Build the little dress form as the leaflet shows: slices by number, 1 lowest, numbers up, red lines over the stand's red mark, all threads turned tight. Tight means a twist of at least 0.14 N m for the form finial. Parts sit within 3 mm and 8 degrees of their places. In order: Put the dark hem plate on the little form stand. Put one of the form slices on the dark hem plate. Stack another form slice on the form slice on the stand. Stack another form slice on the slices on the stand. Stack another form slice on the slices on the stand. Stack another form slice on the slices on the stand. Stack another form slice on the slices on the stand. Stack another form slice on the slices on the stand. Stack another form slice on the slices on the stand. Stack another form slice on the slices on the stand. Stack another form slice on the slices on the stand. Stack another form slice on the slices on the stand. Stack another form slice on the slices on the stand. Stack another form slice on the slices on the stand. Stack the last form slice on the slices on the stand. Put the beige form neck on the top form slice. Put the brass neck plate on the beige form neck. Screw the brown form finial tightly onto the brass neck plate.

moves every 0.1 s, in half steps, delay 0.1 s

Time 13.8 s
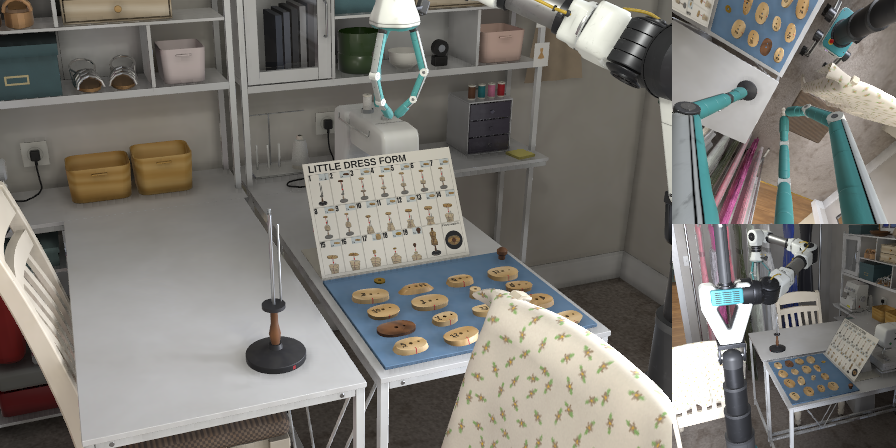C523 R521597597499600500534500406045t500431700i508505700m492505700e563544673

R516666550500498500500
R516668550
R516668550e528566551
R516668550
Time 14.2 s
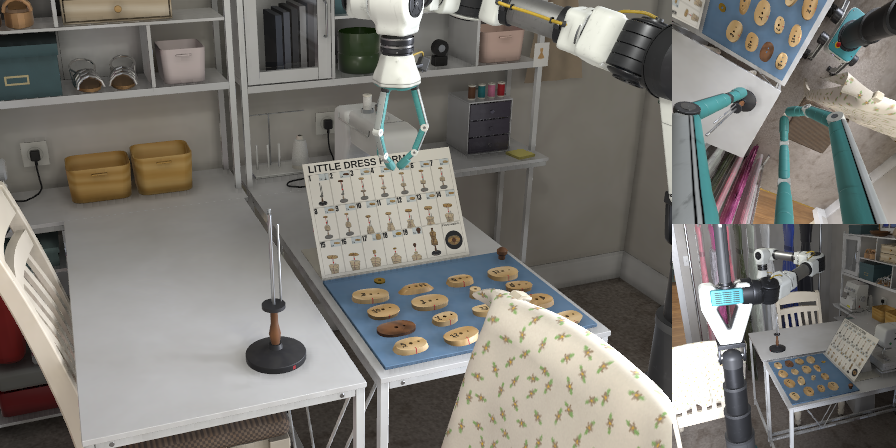C523 R523625605500600500534500406045t500431700i508505700m492505700e566556682

R516668550
R516668550
R514668551
R514666551e515552519
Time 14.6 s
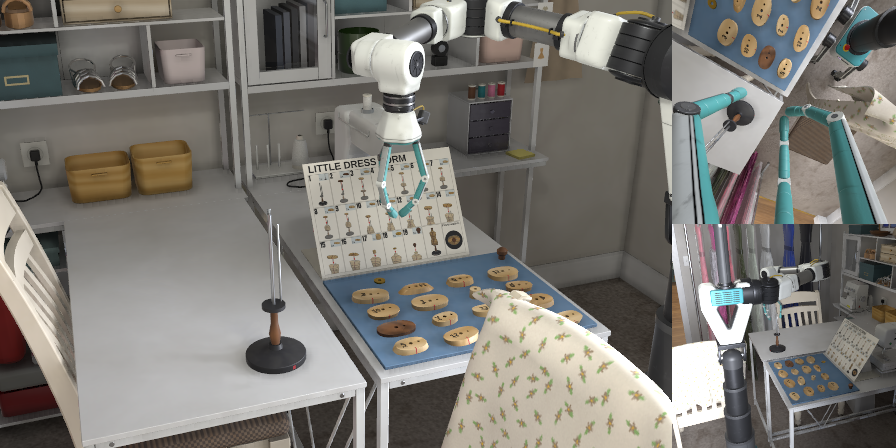C523 R525652613500600500534500406045t500431700i508505700m492505700e570565688

R514666551e513544513
R514666551
R514668551
R514668551
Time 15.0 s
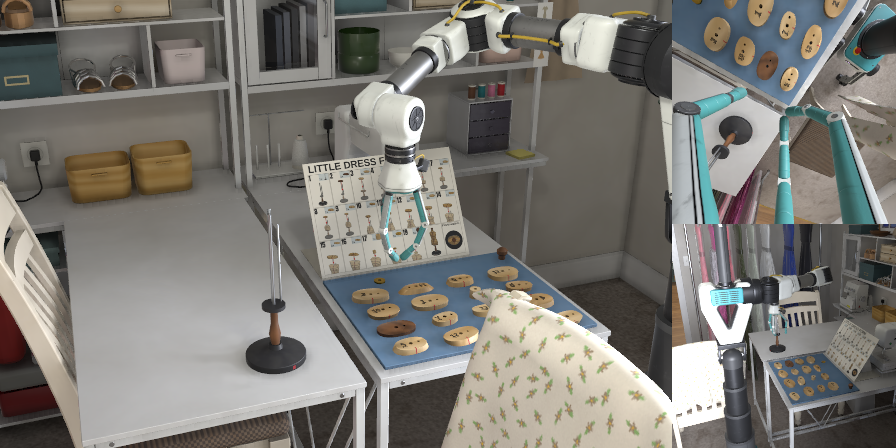C523 R526679622500600500534500406045t500431700i508505700m493505700e571573690

R514666548
R514658543e484552479
R511644536e481550474
R508614523e479544471
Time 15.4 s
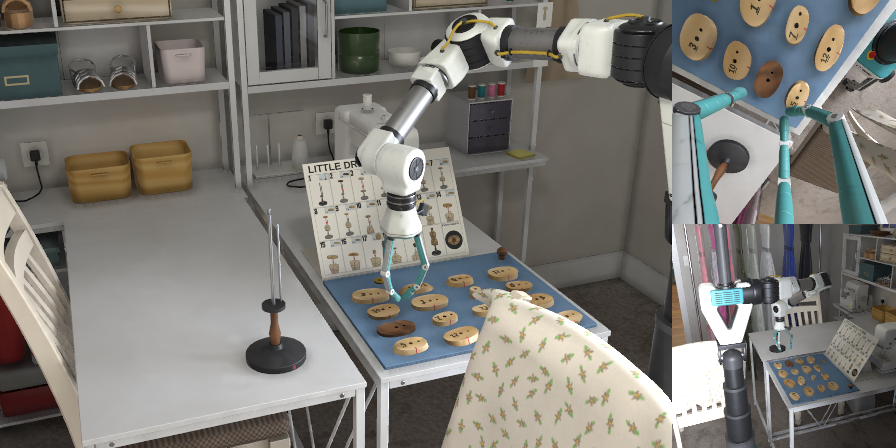C523 R528707630501600500534500406045t500431700i508505700m493505700e570582688

R506584513
R505548504
hold
hold
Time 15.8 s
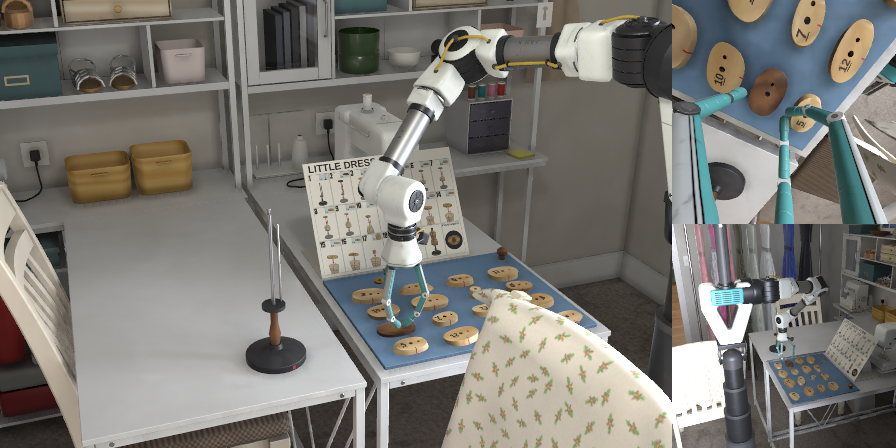C523 R529722633500600500535500406045t500431700i508505700m493505700e567587684

hold
R503496498500498500500
hold
hold
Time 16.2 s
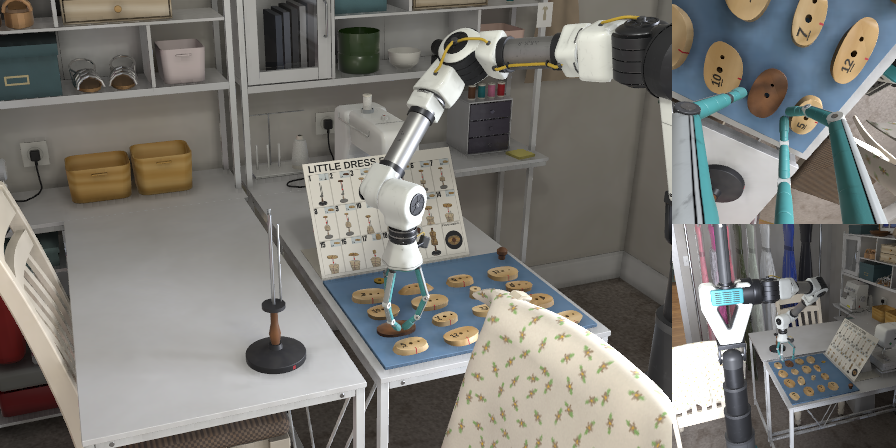C523 R529724633500600500535500406045t500431700i508505700m493505700e566588684

hold
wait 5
R505508504500502500500
R508518509500504500500
R511528510
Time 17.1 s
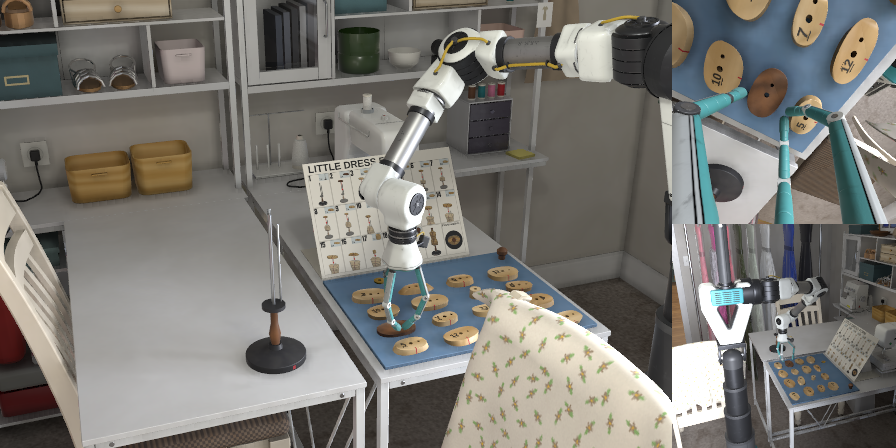C523 R529724633500600500535500406045t500431700i508505700m493505700e566588684

R510530508e508528502
R507526503e508528502
R506520501e504522499
R503512501e501514497
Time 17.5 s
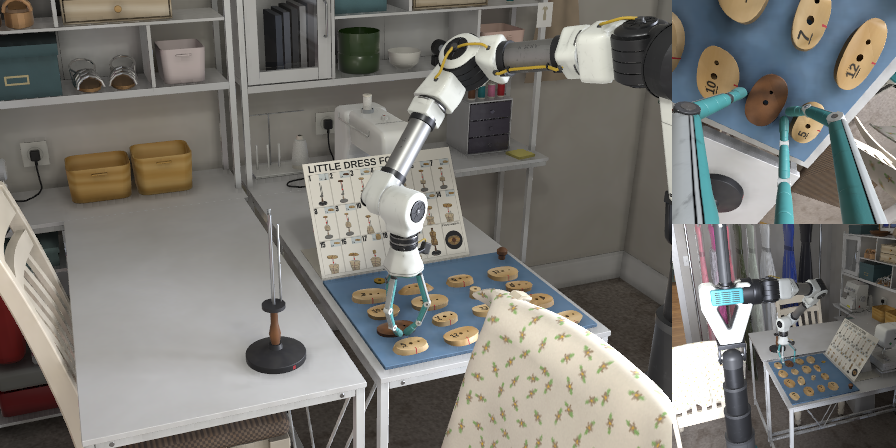C523 R530728634500600500534500406045t500431700i508505700m493505700e567591683

hold
hold
hold
hold
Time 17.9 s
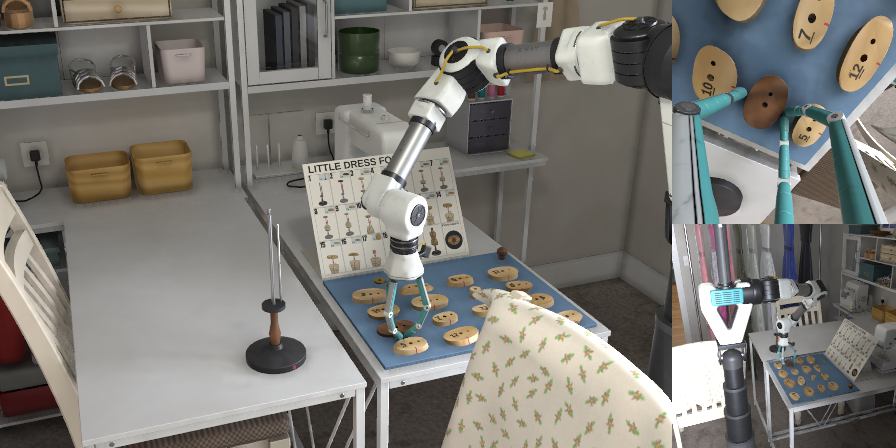C523 R530730634500600500534500406045t500431700i508504700m493504700e567593683

R502502499m499500500
Ri499500500
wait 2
Rt500505500i496498500m504498500
hold
Rt500505500m504498500
Rt500505500i495497500m503498500
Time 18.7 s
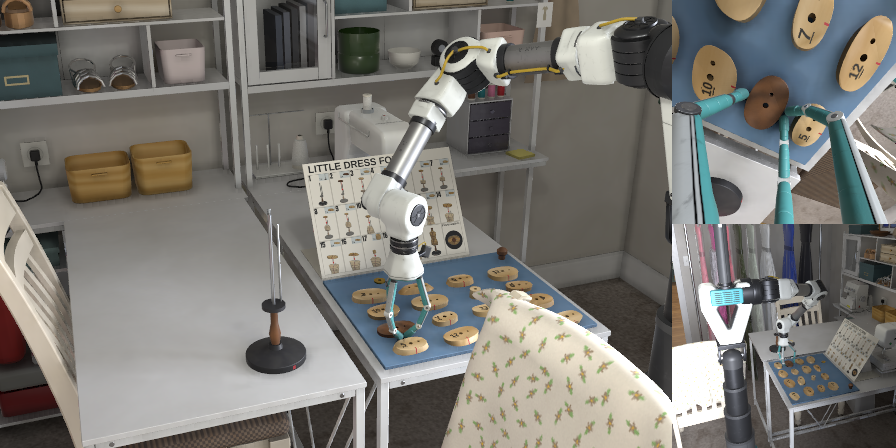C523 R530730634500600500534500406042t500434700i508504700m494504700e567593683

Rt500502500i497499499m502498499
Rt500505500i492496496m507495496
Rt500507500i490495495m509494495
Rt500508500
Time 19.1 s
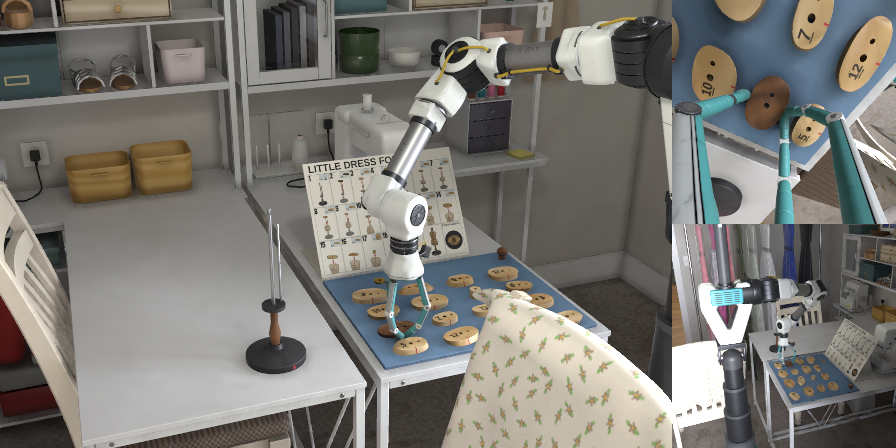C523 R530730634500600500534500406037t500436699i506503699m496503699e567593683

Ri491495497m508495497
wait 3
R504484499
R503462498
R501428497500498500500
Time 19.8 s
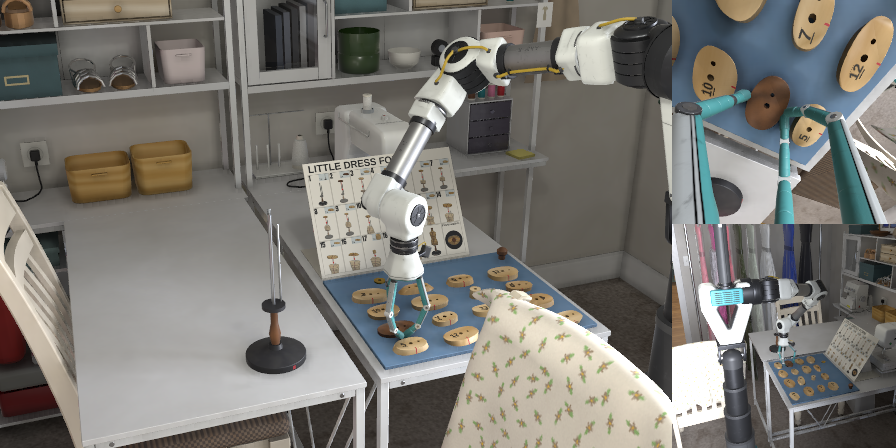C523 R530730634500600500534500406036t500437699i506503699m497503699e567593683

R498398494500494500500
R492368484500492500500
R485348477500490500500
R481334471500488500500e524444530
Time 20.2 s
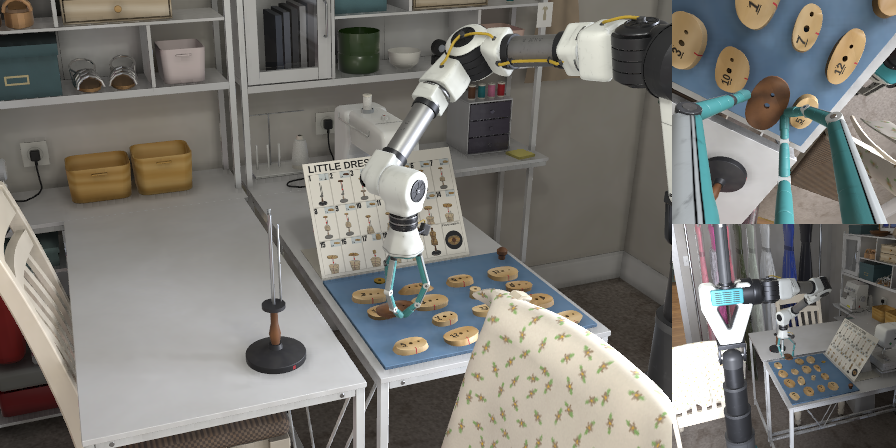C523 R529714633500600500536500407036t500437699i506503699m496503699e571587688

R479330468500486500500
R479328468500486500500
R479328468502488499500
R477328468502488499500
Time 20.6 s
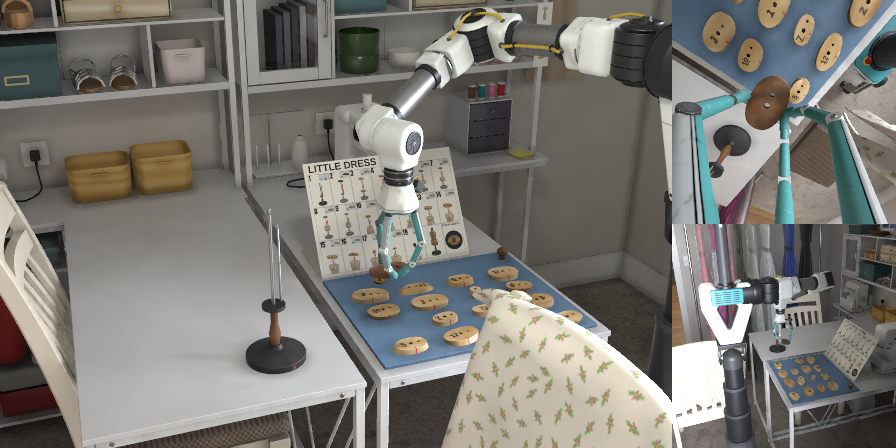C523 R525687628499600499543500410036t500437699i506503699m496503699e574578693

R477328468502488499500
R473330463502486499500e487458487
R468336454500486500500e478452476
R452348438500484500500
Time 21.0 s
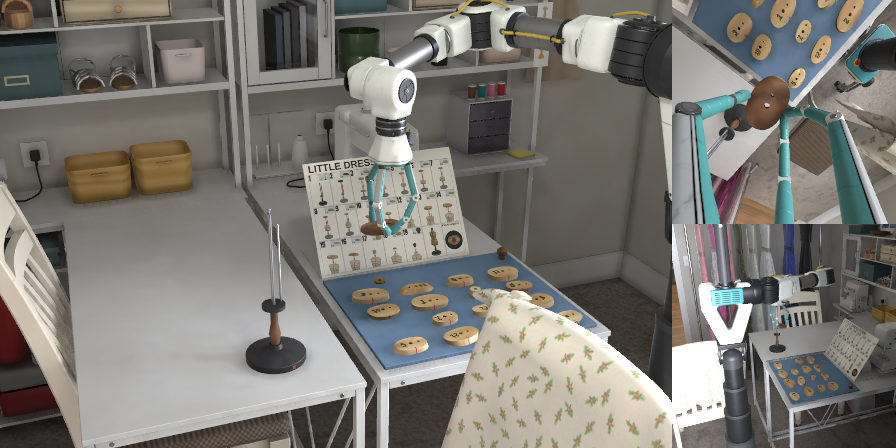C523 R521660623499600500549500413036t500437699i506503699m496503699e575572693

R438368419500484500500
R419394398502484499500
R409424382502486499500
R407456379500486500500
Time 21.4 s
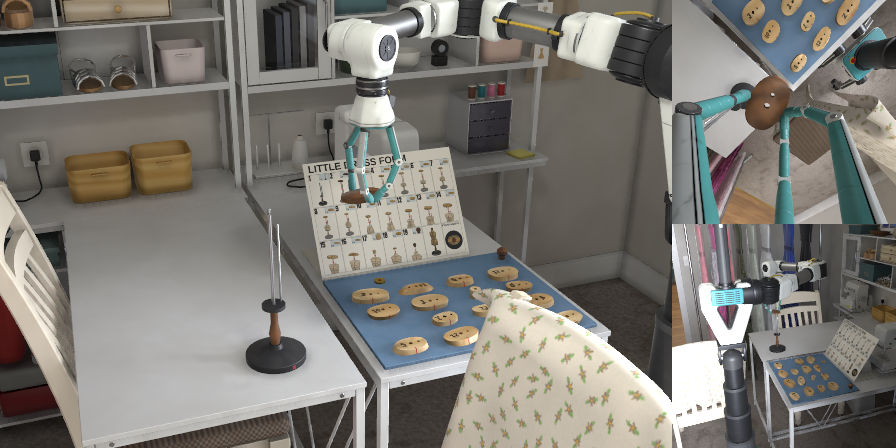C523 R510640611500600500557500418036t500437699i506503699m496503699e566564683

R414480386500488500500
R432492410
R452496433499494503500
R473498463
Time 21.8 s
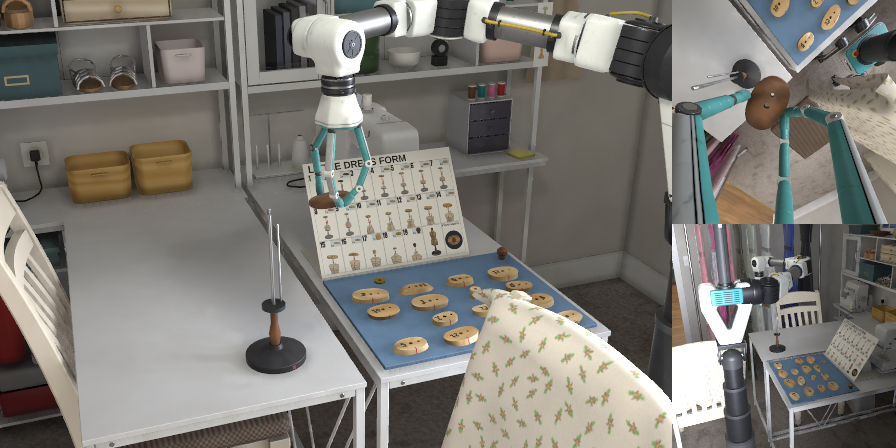C523 R497636595501600500561499421036t500437699i505503699m496503699e553561664

hold
hold
hold
hold
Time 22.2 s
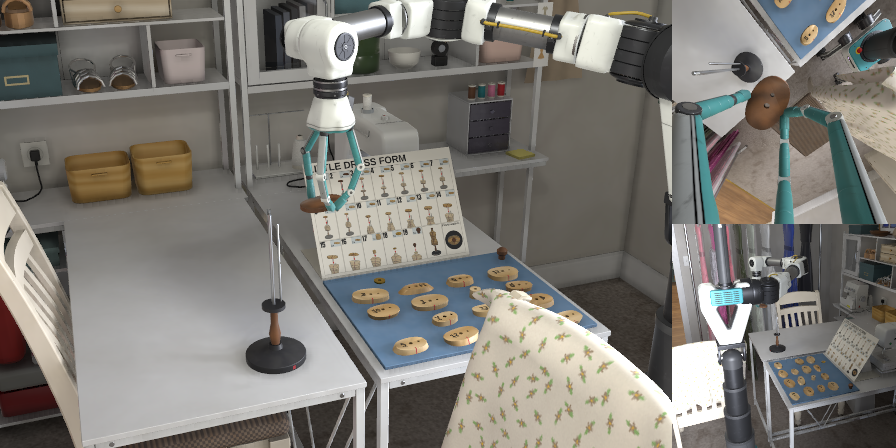C523 R493636590500600500562500422036t500437699i506503699m496503699e551561659

hold
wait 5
R488500503
R467504512
R434512524
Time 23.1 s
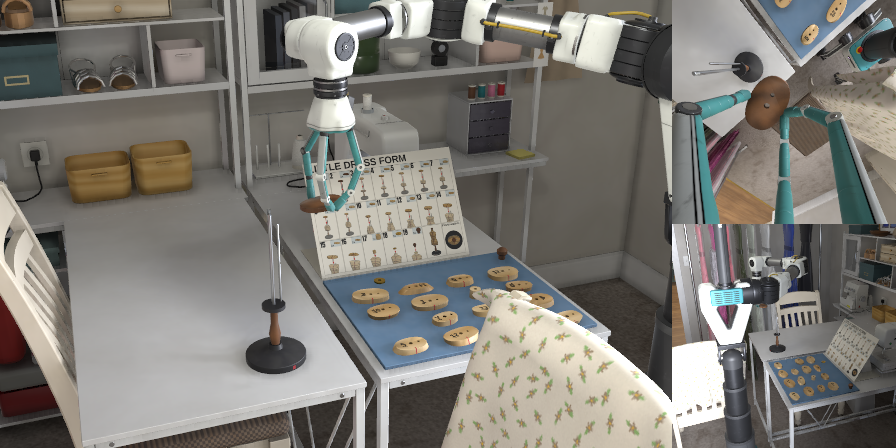C523 R493636590500600500562500422036t500437699i506503699m496503699e551561659

R408518534
R390522540
R388522544501502502500
R407518537
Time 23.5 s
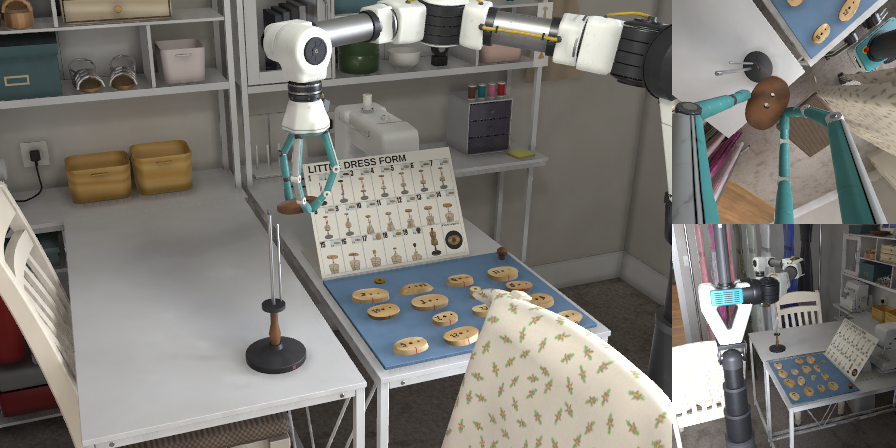C523 R480639595501600499562499422036t500437699i505503699m496503699e548563653

R432512527
R462504515
hold
hold
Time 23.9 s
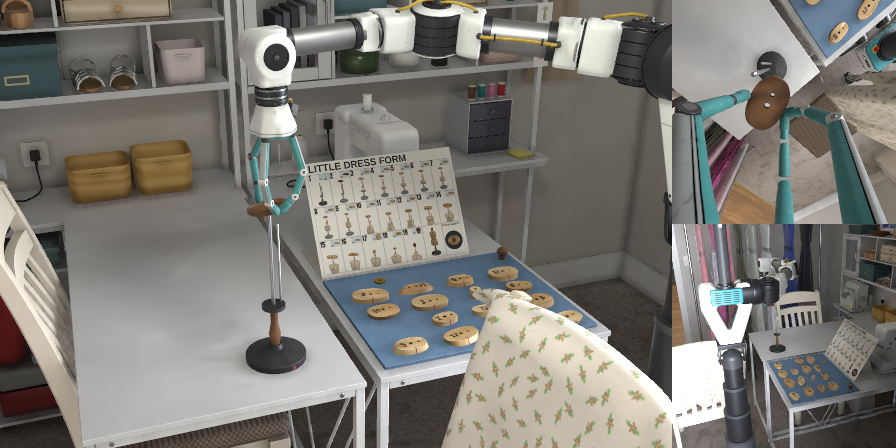C523 R467642600501600500562499421036t500437699i505503699m496503699e545567645

hold
hold
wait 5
R505498516500498500500
R506500534501494502500t500509501i489494496m510493496
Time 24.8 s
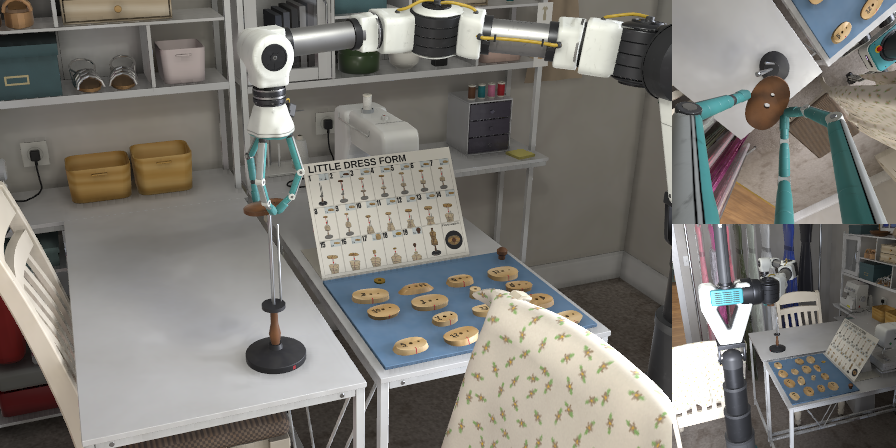C523 R466642601500600500562500421036t500437699i505503699m496503699e545567644

R508504557501492502500t500509500m511493495
R509506566501490502500e514498543
R509512554501492502500i489494495e511504536
R505518533e509508521
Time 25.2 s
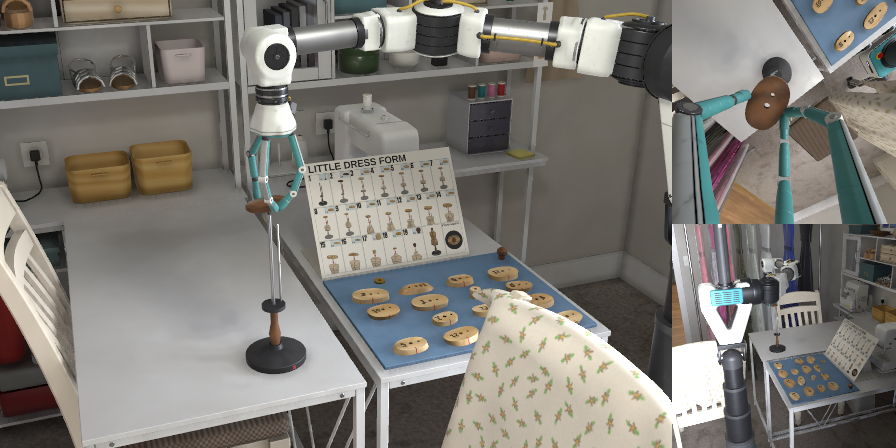C523 R466643608499600500565501424036t500438699i505503699m496503699e547567650

R504520514
R502520503
R504516499
R504516499
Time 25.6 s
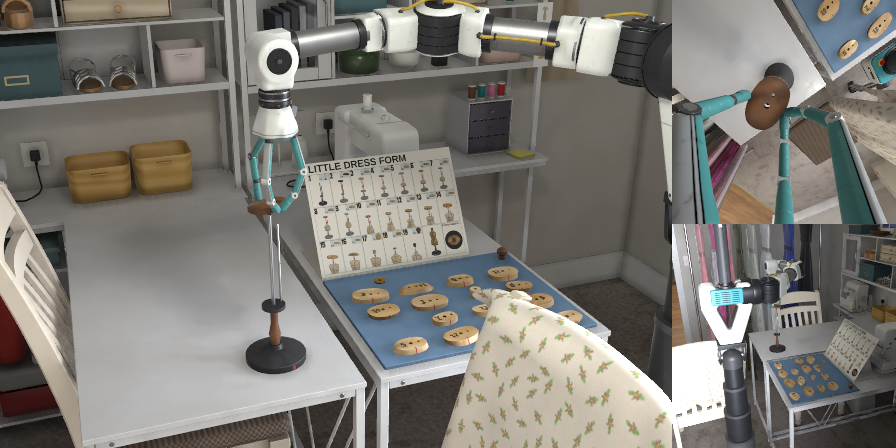C523 R466647612499600501566501425036t500438699i505503699m496503699e548567653

R506516498
R504516499
R503510498
hold
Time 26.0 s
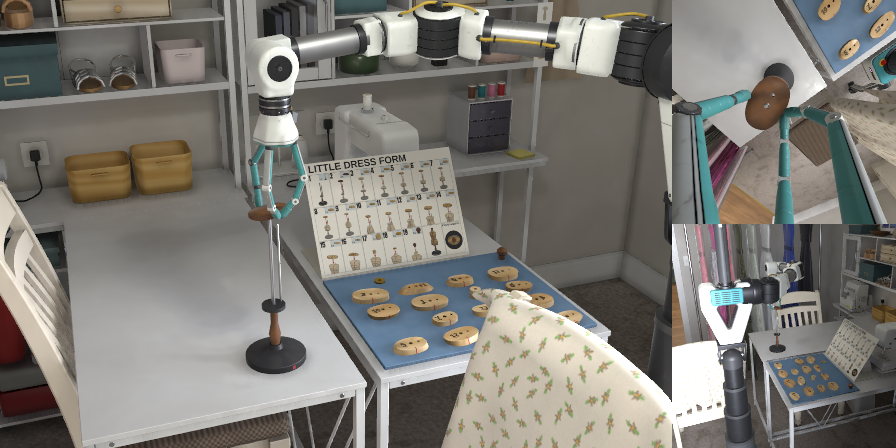C523 R467649613499600501566501425036t500438699i505503699m496503699e548569653

hold
hold
R504514499
R504530499
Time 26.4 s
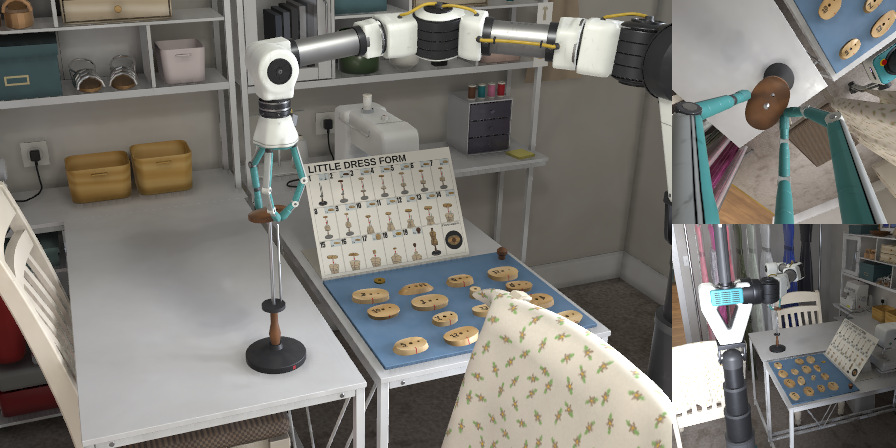C523 R466651612499600501566501425036t500438699i505503699m496503699e547569653

R504540499
R504542499498498501500
R503540498498498504500
R504544499496500505500
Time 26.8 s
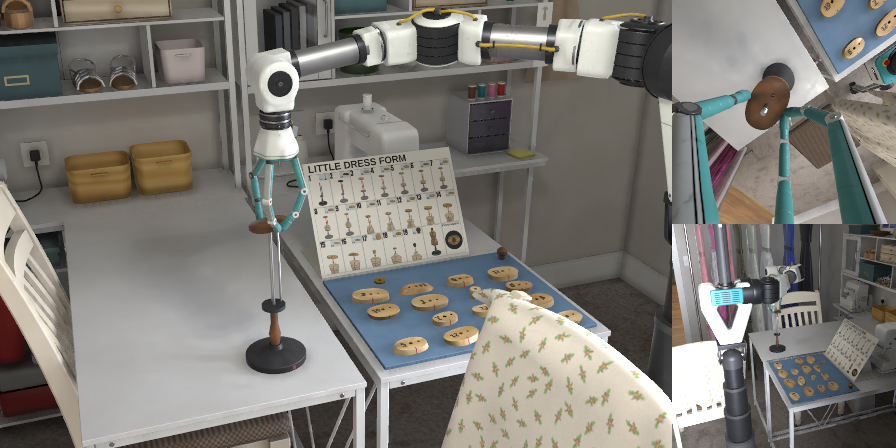C523 R466657613499600500567501425036t500438699i505503699m496503699e547572653

R508552502490500514500
R510558505481500522500
R513564506472500530500
R514564507468500535500
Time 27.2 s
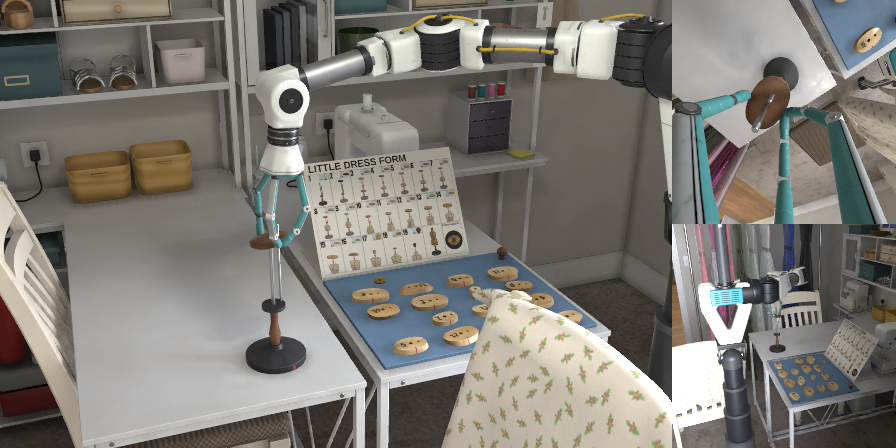C523 R466666613491599494567502425036t500438699i505503699m496503699e549576658

R514566507468500535500
R512562504470500534500
R509560503478500524500
R508558502485500514500
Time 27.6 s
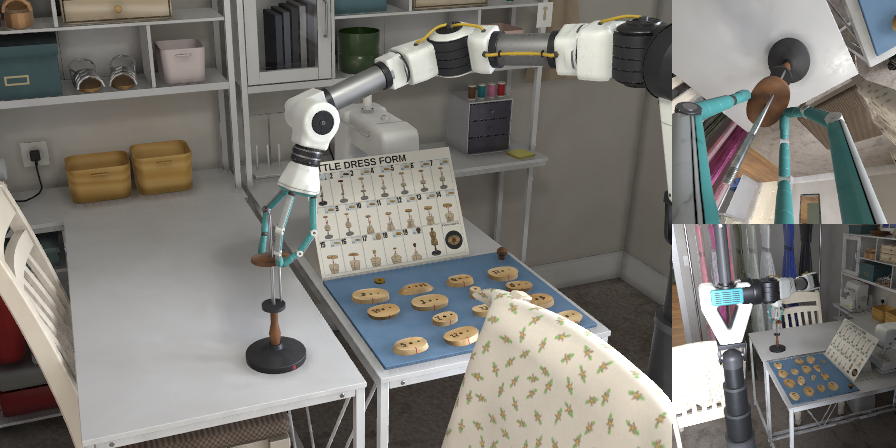C523 R467675613475595480566502425036t500438699i505503699m496503699e558582674

R504568499
R503582498
R503590498
R503586498
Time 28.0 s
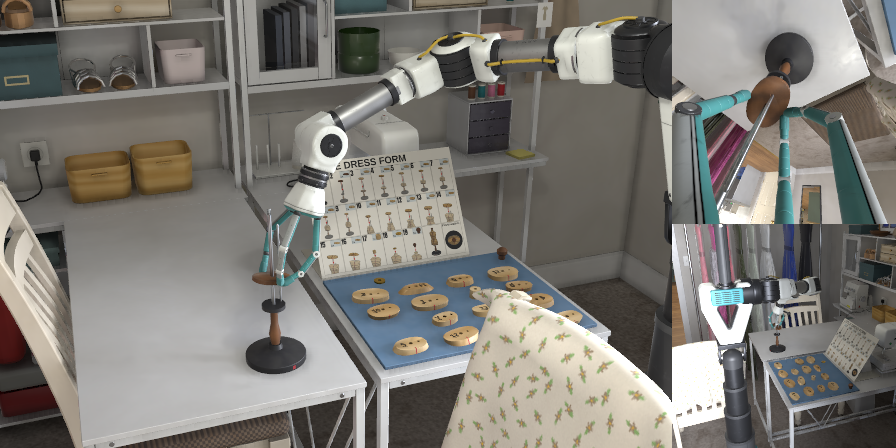C523 R467686613469591474566501425036t500438699i505503699m496503699e560588676

R503568498
R503548498e492524481
R505526497e494514487
R504510499
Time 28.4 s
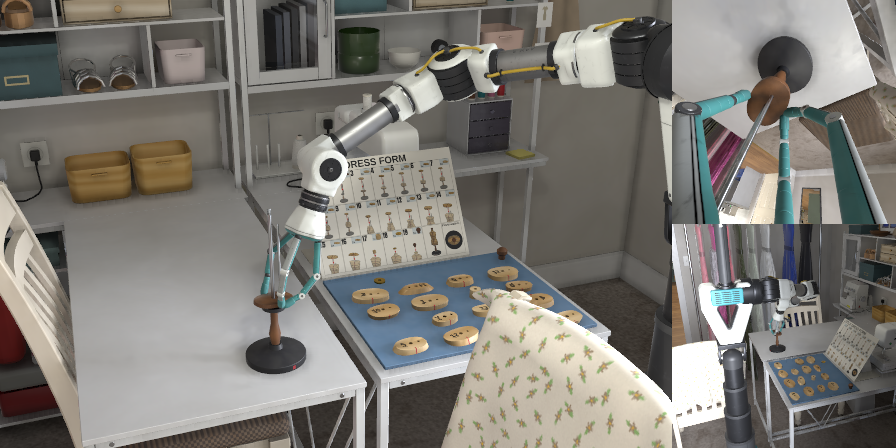C523 R467699613469591474566501425036t500437699i505503699m496503699e559594673

hold
R504498499
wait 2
Rt500492500i503502501m496502501
hold
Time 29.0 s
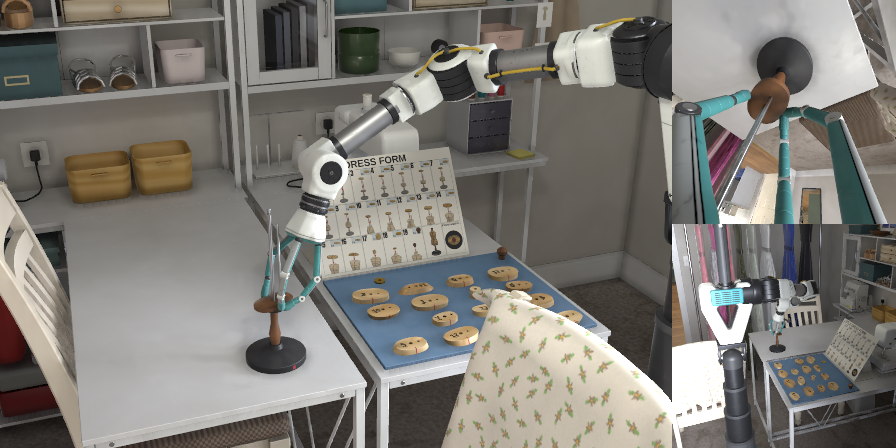C523 R467701613469591474566501425035t500438699i505502699m496502699e559594672

Rt500492499m497502500
Rt500495500m499501500
Rt500499500
Rt500502501
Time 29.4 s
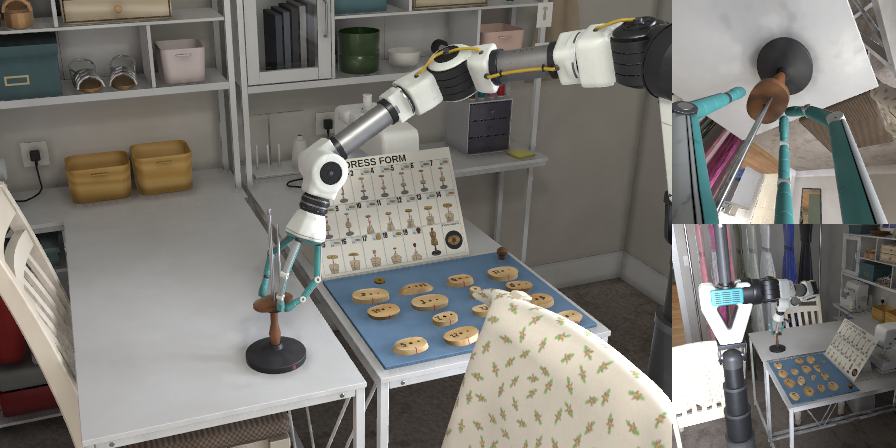C523 R467701613469591474566501425047t500427699i507504700m493504699e559594672

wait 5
R503494498
hold
hold
hold
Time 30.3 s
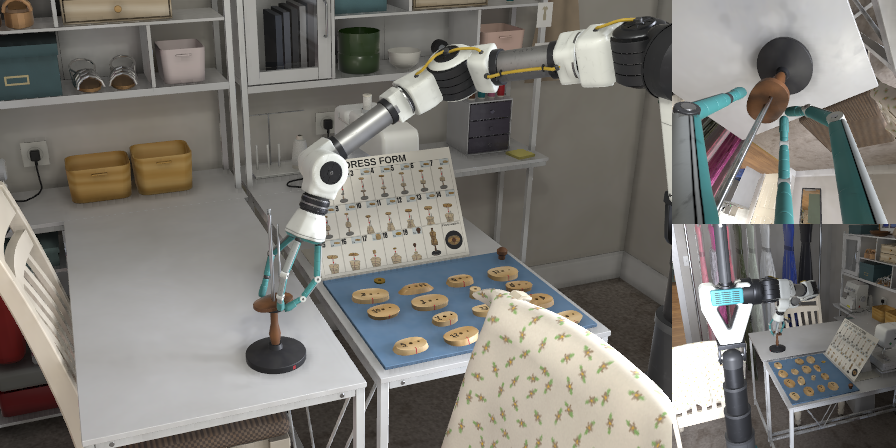C523 R467700613469591474566501425045t500430700i507504700m493504700e559594672

R505476497
R507452496
R505412497
R506378498
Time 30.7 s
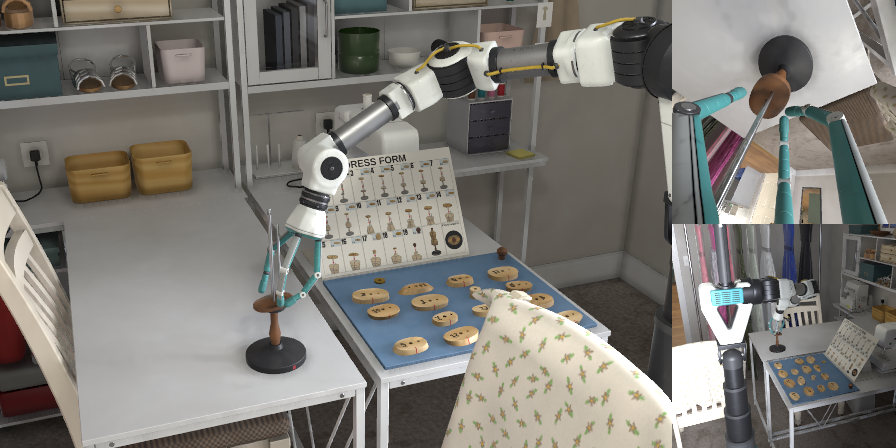C523 R467697612469591474566501425045t500430700i507504700m493504700e559593673

R503346498
R503328498
R503320498
R503322498499498498500
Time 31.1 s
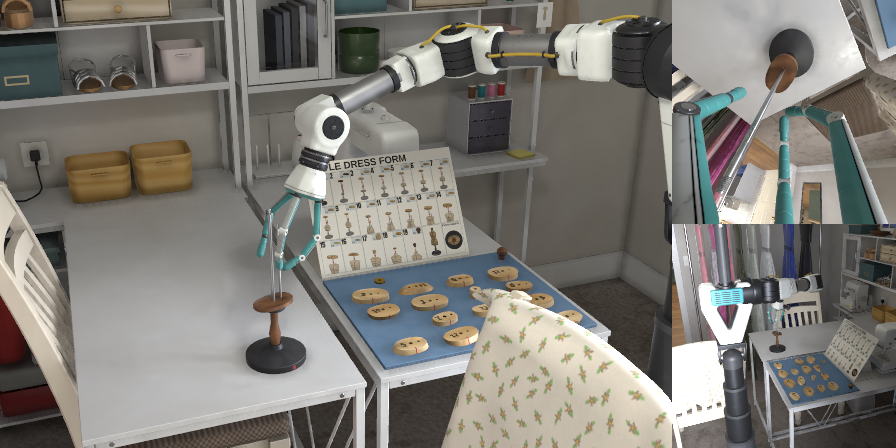C523 R467673612468591474566501425045t500430700i507504700m493504700e562583679

R504340499499500498500
R508360502501502497500
R526388511501504497500e516460518
R550410525502508496500
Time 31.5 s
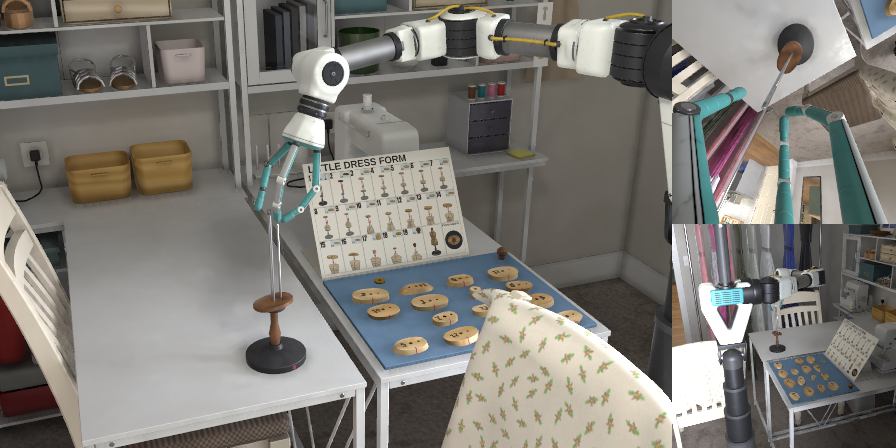C523 R467651613469591473566501425045t500430700i507504700m493504700e564575682

R587440549502510496500
R618466569502512496500
R642496582502512496500
R648522585502512496500
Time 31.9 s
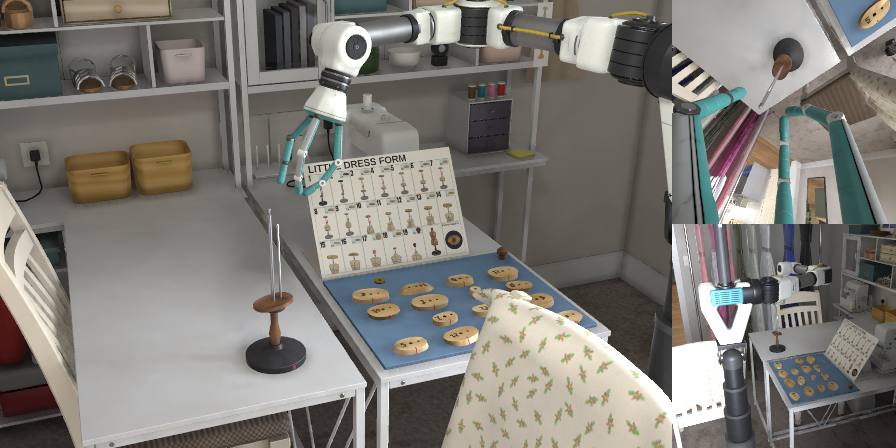C523 R481639621469592476561500421045t500430700i507504700m493504700e572570691

R646552582504514495500
R638578577503514493500
R627602570503514493500
R616618565501514494500
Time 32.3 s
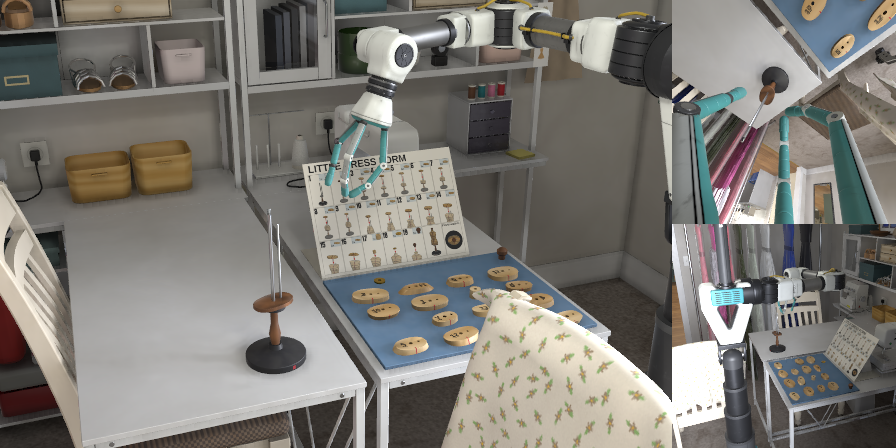C523 R503648635469593480555501417045t500430700i507504700m493504700e591574705

R609630561502512496500
R604634557502512496500e580514527
R603638555502512496500e572510522
R603638555502514496500e561508517
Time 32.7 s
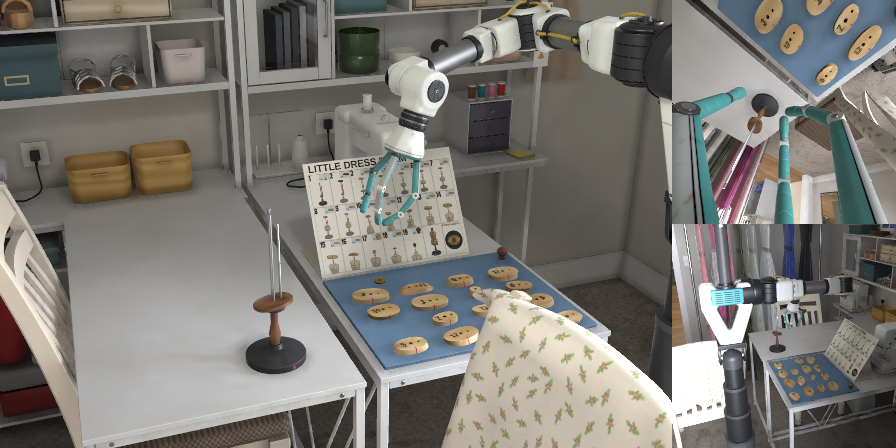C523 R518666644469594483550500413045t500430700i507504700m493504700e607576712

R603638555501514494500e549502513
R601638556501514494500e537502509
R600638554502512496500e519502504
R598640556502512496500e504504499
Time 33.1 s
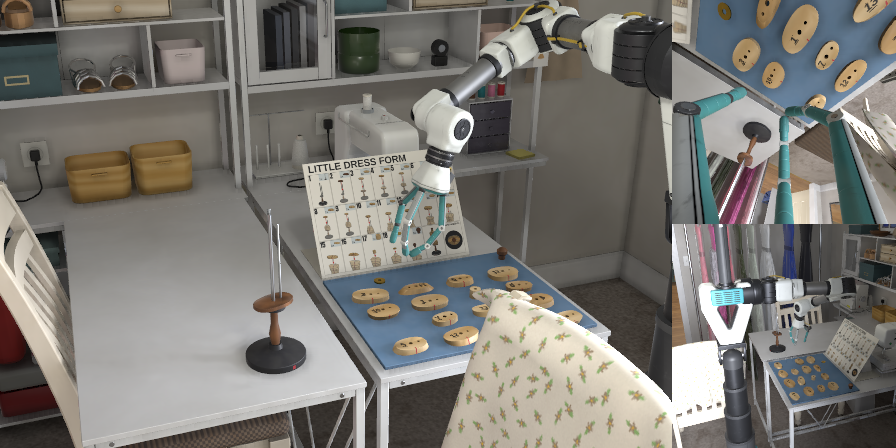C523 R534689653470595486543500410045t500430700i507504700m493504700e615578714

R589636549502512496500e478502495
R575628542502512496500e451506487
R552606526502510496500e436510482
R532580513
